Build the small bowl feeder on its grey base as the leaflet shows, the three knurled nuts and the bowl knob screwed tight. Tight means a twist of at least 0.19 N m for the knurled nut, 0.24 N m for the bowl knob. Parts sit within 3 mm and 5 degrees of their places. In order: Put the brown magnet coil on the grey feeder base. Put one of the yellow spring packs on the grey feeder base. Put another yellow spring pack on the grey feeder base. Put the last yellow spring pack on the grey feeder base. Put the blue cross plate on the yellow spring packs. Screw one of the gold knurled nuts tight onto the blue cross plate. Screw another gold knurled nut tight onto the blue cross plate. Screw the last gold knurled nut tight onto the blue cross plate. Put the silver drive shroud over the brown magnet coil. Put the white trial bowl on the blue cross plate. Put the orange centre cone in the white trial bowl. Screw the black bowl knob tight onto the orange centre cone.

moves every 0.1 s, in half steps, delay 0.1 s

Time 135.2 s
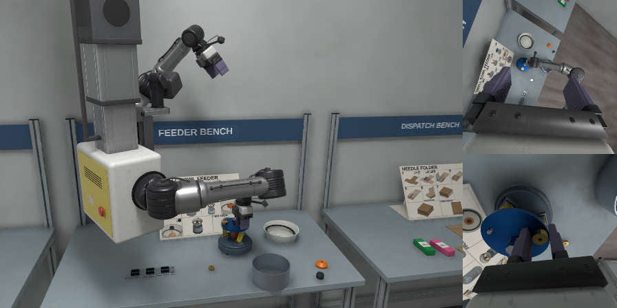C517 R516698617500600500548500412031e536618546 L490532630559580508540480410094e410550655

R500500500500388500500
R500500500500388500500
R500500500500396500469e500498500
R500500500500434500500
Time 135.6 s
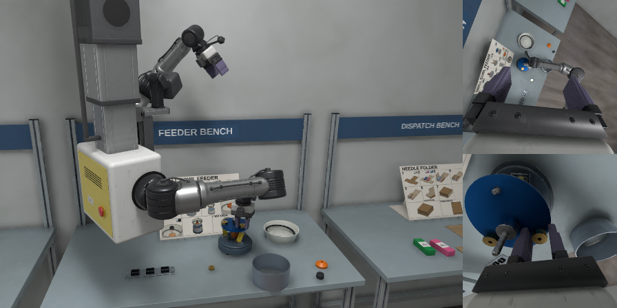C517 R516698617500600500597500477031e536618546 L490532630559580508540480410094e410550655

R499502501
hold
hold
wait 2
R500502500500546500500
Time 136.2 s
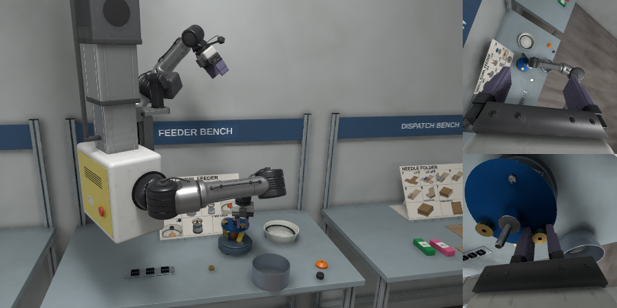C517 R516698617500600500600500496024e536618546 L490532630559580508540480410094e410550655

R500504500500592500500e500500500
R500504500500610500500
R500502500500612500500
R500502500500614500500e501500496
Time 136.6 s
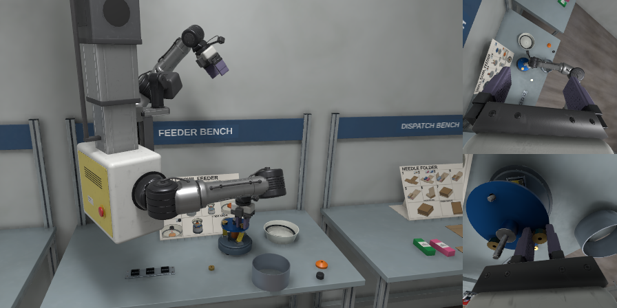C517 R516698617500600500584500446024e536618546 L490532630559580508540480410094e410551655

R500504500500614500500
R500504500500612500500e501498496
R501502499501610499500
R499502499501610499500
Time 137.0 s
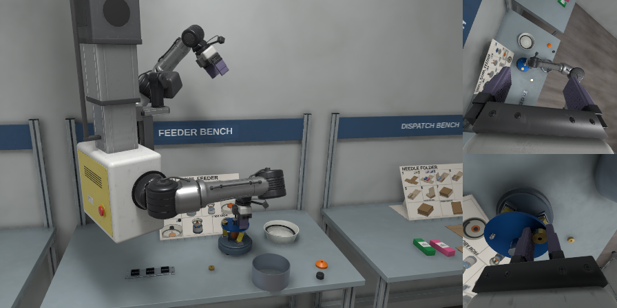C517 R516698617500600499515499401024e536618546 L490532630559580508540480410094e409550655

R500502500500612500500e501500496
R500502500500612500500
R500502500500612500500e500498500
R500502500500610500500
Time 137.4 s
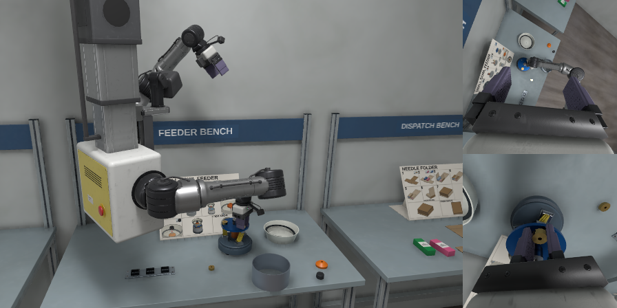C517 R516698617500600499437500422024e536618546 L490532630559580508540480410094e409550656

R500502500500610500500e500498500
R500502500501612499500
R500502500501612499500
R500502500500610500500e500502500
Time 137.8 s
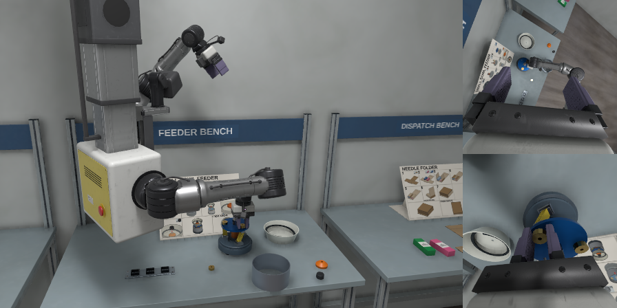C517 R516698617500600500400500494024e536618546 L490532630559580508540480410094e409550656

R500502500500610500500
R500504500500610500500e500500500
R500502500500610500500
R500502500500612500500
